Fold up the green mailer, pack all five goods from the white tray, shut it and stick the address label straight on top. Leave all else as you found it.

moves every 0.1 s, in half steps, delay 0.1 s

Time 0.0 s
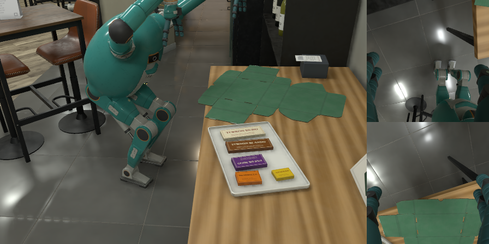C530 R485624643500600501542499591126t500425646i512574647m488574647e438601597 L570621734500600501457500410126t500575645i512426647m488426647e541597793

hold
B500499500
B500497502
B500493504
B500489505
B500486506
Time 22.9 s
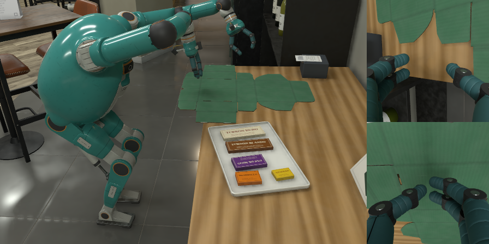C530 R510657617523597489512508599001t500490645i512509646m488508647e481591547 L572650676541582460414549513051t500535646i512467647m488466646e494625747

R497586531483500497500t500504500i500496500 L524512488458454552500t500501500m500499500
R501568513492500497500t500501500i500500501m500499500 L526512486458452552500
R503548503t500506497i500496498m500495498 L526512486458452552500t500501500i500499500m500499500
R501536499t500514493i500490495m500489495 L524514488458454552500
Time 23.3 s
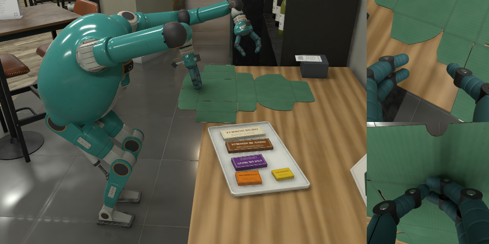C530 R510673623525594478513520597000t500494645i512506646m488505647e489597564 L577653673524580445405509470053t500535646i512466647m488466646e499628738

R503536497t500521488i500485492m500483491 L524514488458454552500t500501500i500499500m500499500
R501524499t500520488i500486493m500484491 L524516488458452552500i500499500
Rm500486493 L524516488458452552500t500501500i500499500m500499500e507514482
L523516489458454552500i500499500m500499500e504516485
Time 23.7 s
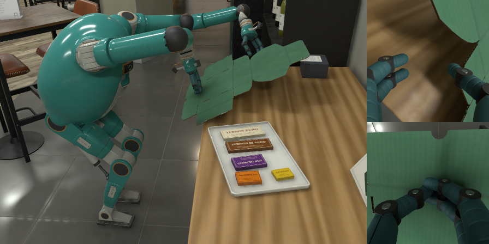C530 R510679623526594478513519597000t500498643i512503644m488501645e490601565 L582655670517568429427460445054t500536645i512465647m488465646e502632731

L523512489458454552500t500501500i500499500m500499500e502524487
L524516488458452552500i500499500m500499500
L523520486460454550500
L517536478467462540500
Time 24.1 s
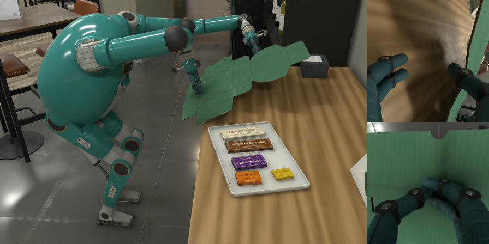C530 R510679623526594478513519597000t500498643i512503644m488501644e490601565 L587658667521550416470422445056t500537645i512464646m488464646e502637728

L509550466478474529500
L500536442487486515500
L493514418
L489504405
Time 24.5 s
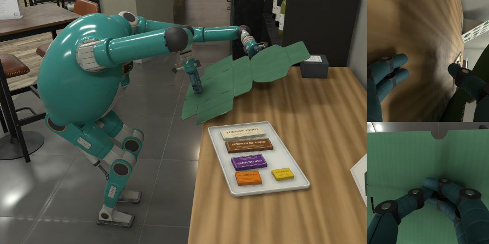C530 R510678623526594478513519597000t500498643i512503644m488501644e490601565 L589665658527542413494411456055t500537645i512464646m488466646e501645726

R501496499 L489504408m500497500
R500462500e492470497 L492504440t500501500
R503432500t500517490 Lm500496501
R524438496506498494500t500509494i500494497m500493496 Lm500495501
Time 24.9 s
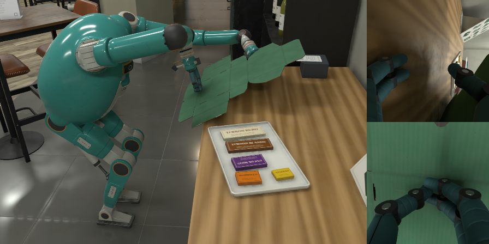C530 R510673622526594478513519597000t500499643i512503644m488501645e490599564 L587665642527542413495411455055t500537645i512464646m488466646e502647720

R550466491511498489500t500500499i500501500m500501499 Lm500495501
R565480487513498485500t500484502i500515502m500513501
R572486486512498486500t500491502i500507502m500508501 Lm500495500
R591504476510500490500t500485502i500513502m500514502 Lm500495500
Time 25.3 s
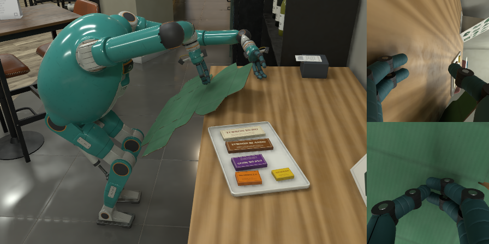C530 R521666621534593486512511599000t500491644i512509645m488507645e487595559 L587665642527542413494411455056t500538645i512464646m488465647e502647720

R602524468507500496500t500483501i500516501m500518501e503528486 Lm500494500
R568532476t500477500i500521500m500522500e503522492
R524530490t500480500i500520500m500521500
R503528500 Lm500494500
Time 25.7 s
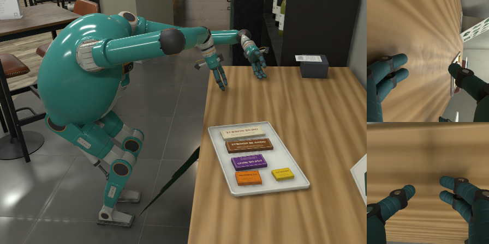C530 R537670616536593490513506599040t500470646i512528647m488527647e487600555 L587665642527542413494411455056t500538645i512464646m488465647e502647720

R499526501
R500518500i500504500
Ri500506501 Lm500494500
Ri500507502
